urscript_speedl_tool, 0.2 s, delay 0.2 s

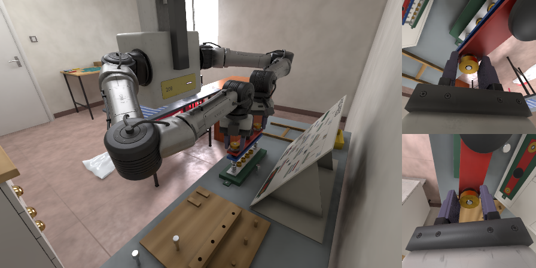R 100 332 549, 0 100 0, 94 0 -34, 38. L 213 332 695, 0 100 0, -99 0 14, 36. Base. Camera 472, -2 47 88, 100 4 0

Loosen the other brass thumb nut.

speedl(in_tool([0.000, 0.000, 0.000, 0.00, 0.00, 0.00]), a=5) # right
rq_move(255) # right
speedl(in_tool([0.000, 0.000, 0.000, 0.00, 0.00, 0.00]), a=5) # left
rq_move(255) # left
set_base([0.000, 0.000, 0.00])
